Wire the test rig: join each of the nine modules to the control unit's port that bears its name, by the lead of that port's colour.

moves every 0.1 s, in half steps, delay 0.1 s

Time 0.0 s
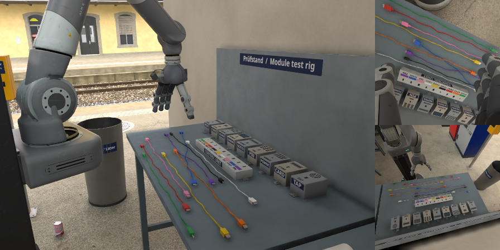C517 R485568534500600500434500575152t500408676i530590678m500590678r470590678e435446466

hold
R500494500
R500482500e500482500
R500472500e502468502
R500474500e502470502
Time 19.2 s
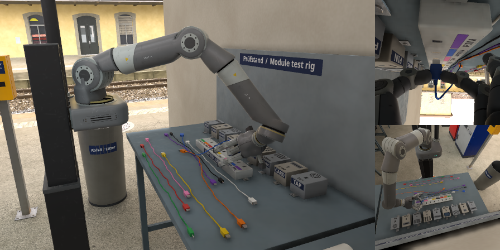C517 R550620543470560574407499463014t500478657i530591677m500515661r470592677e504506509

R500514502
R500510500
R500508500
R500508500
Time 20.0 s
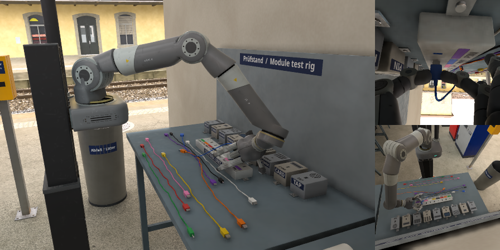C517 R550624543471560574407499464014t500478657i530594677m500515661r470594677e505510509

Rt500519489m500470479
Rt500521487m500467476
R498506500t500522487m500466475
R498510500
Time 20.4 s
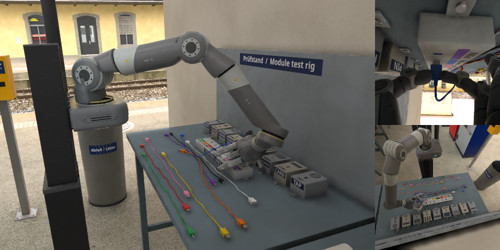C517 R550624543471560574407499464014t500478657i530594677m500515661r470594677e505510509

R498514500
R498518500
R498520500
R498522502
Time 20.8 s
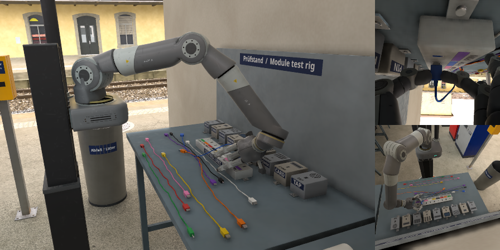C517 R550625543471560574407500464014t500478657i530594677m500515660r470594677e505510509

R498524502
hold
hold
R498508502t500516492m500472482
R498500502t500506497m500489495
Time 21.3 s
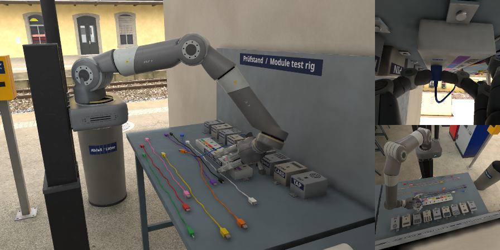C517 R550626543472560574407500464014t500478657i530594677m500516660r470594677e506511509

R498500502t500499500m500500501
R498500502t500498500m500502500
Rt500497500m500503500
R500498500t500496499m500504499
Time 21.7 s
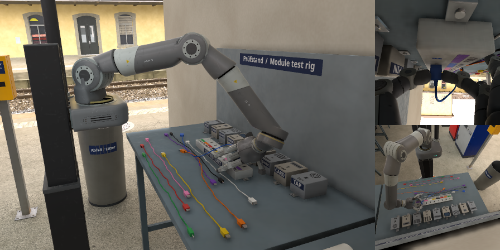C517 R550626543471560574407499464016t500477657i530594677m500516661r470594677e505511509

R504482488498500498500t500490501i500515492m500512499r500515492
R508464476496500492500t500491501i500520488m500509499r500517491
R508456474492500476500t500497501i500521487r500520488
R504456482487500462500t500501501i500516489r500516489e470398516
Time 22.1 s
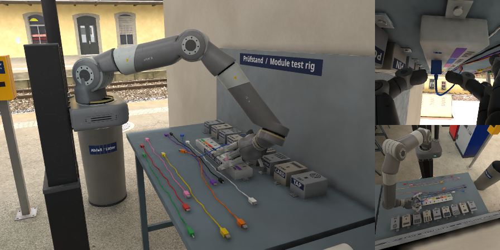C517 R550623541472562574407500464030t500471657i530601673m500524660r470601673e504507509

R502458488481500454500t500503500i500511492r500514490e460386523
R500458490481500450500i500508494e452390527
R498452490481498450500t500501500r500505496e444394527
R496440490479500454500r500502498
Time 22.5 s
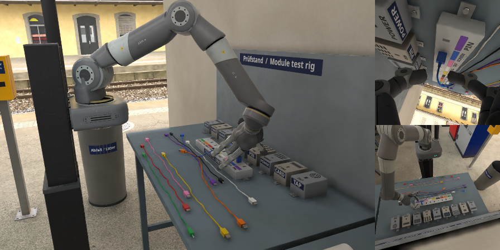C517 R552613537497576565412528463034t500470657i530622659m500527660r470622659e496483513

R492416490474502470500i500501499r500501499
R482400488470504490500
R460420485462508497500r500503497
R438454485454512497500e405420569
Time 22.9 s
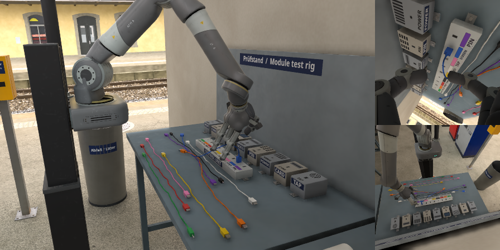C517 R550596534516585549419540457034t500471658i530624657m500528660r470622659e480461522

R438482487454512497500e421444561
R448500489460512499500
R456512493464512501500
R464516495466510502500
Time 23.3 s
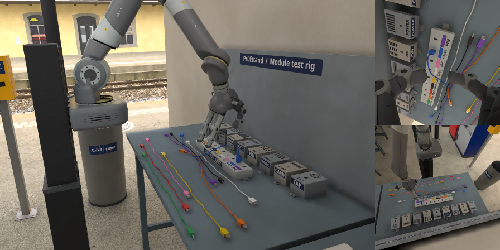C517 R537590530522596519416528453034t500471658i530625657m500528660r470622659e462447535

R470516498470508502500
R472520496472510502500
R474522496472510502500
R474526498470510502500
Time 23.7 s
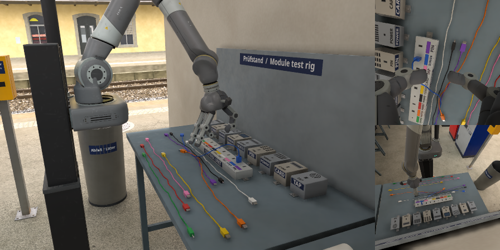C517 R530593528522598496413517455034t500471658i530625657m500528660r470622659e458447550

R476530498470510502500
R478532498470510502500
R480534498468512502500
R482540500466512504500
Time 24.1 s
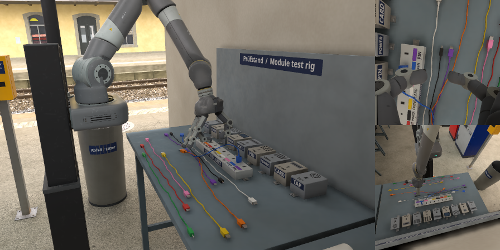C517 R524599527519595474409507459034t500471658i530625657m500528660r470622659e456456572

R482544500466512504500
R482552498468510502500
R480572496472508502500
R480584496480506502500
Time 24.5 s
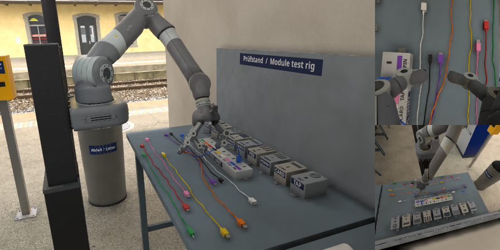C517 R520609526514585450406496467034t500471658i530625657m500528660r470622659e453479600

R482574496490504502500
R486552498e508550518
R494524498
hold
